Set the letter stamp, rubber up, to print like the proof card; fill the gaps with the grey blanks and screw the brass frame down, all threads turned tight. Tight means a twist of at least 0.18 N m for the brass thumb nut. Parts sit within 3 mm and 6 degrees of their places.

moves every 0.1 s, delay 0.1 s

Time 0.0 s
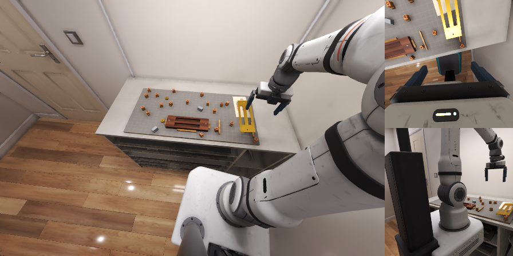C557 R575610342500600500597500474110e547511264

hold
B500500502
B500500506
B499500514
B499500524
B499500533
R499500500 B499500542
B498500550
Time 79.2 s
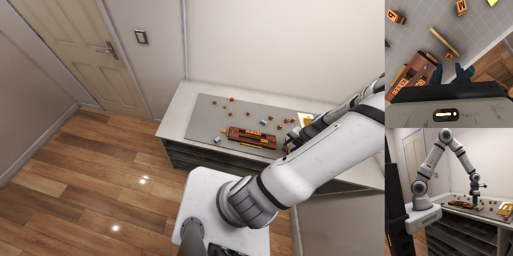C557 R637663318499600500569501427032e593529287

R561500473500449500500
R561500473499450500500
R561500473500450499500
R560500474500450499500
R554501476500454499500
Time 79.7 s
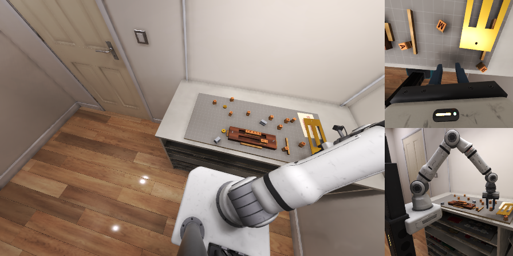C557 R668663304499600500599501510032e610539280

R547503480500461499500
R534505486500471499500
R521507491500482499500
R510507496499491500500
R503505499
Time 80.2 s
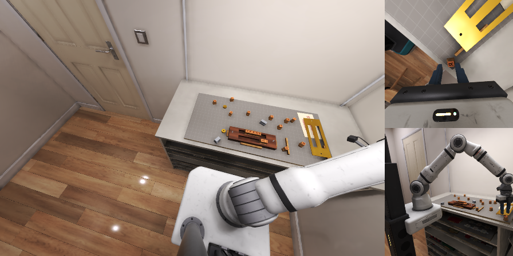C557 R686665296499600500581501559032e618546277

R500503500
R500501500500500499500
hold
R500500500
hold
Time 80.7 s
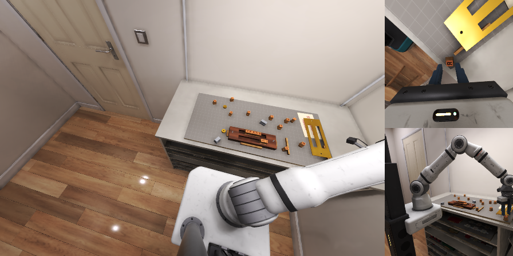C557 R687666296500600499579501561032e619548277

hold
R500502500
R500504500
R500508501
R501510501500501500500
R501512501
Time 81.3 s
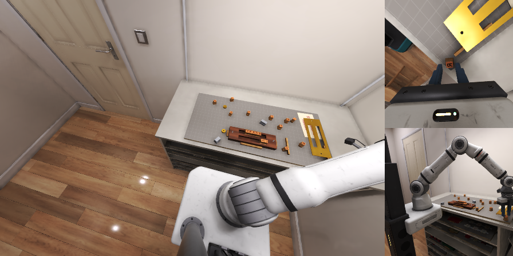C557 R688669296499600499579501561032e621549277

R501511501
R500509500
R500505500
R500502500
hold
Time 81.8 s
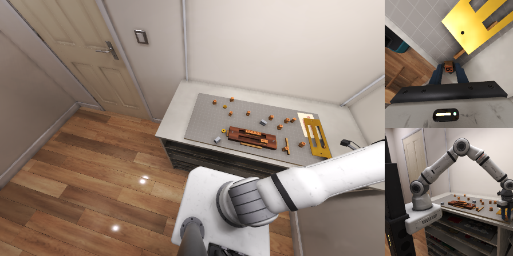C557 R688673296499600499580501561032e622552278

R500500500501500500468
hold
R500500500500500500500
hold
hold
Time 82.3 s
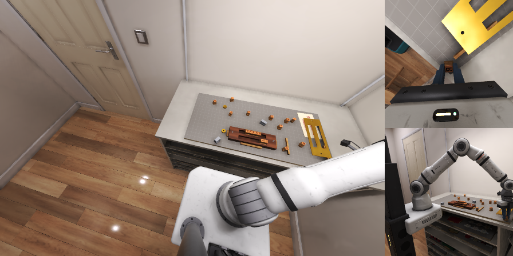C557 R688673296499600500580501561018e622552278

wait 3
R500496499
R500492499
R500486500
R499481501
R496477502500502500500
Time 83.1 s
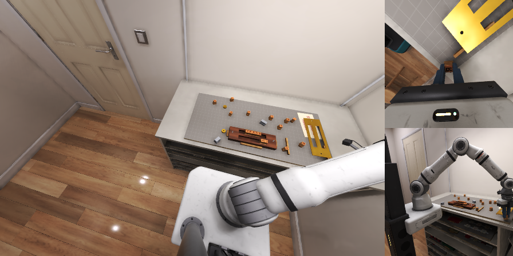C557 R688669296499600500580501561018e620549277

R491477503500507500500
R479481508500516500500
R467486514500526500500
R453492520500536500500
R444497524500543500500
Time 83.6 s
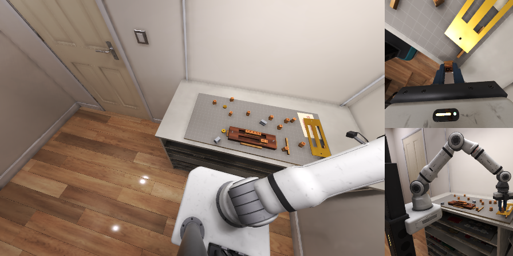C557 R677660301500600500594500535018e609538279

R439500526500547501500
R437500527500548501500
R437500527500549500500
R437500526501549500500
R437500526501549500500
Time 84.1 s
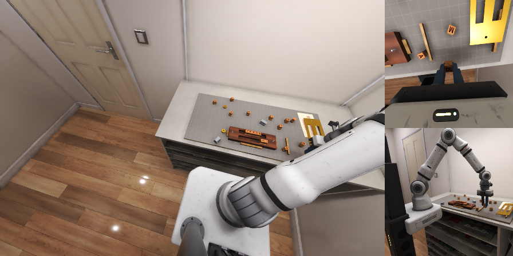C557 R645659315500600499588499453018e592528286

R437500527501549501500
R437500527500549501500
R437500527500549501500
R440500526501547500500
R446500523501542500500
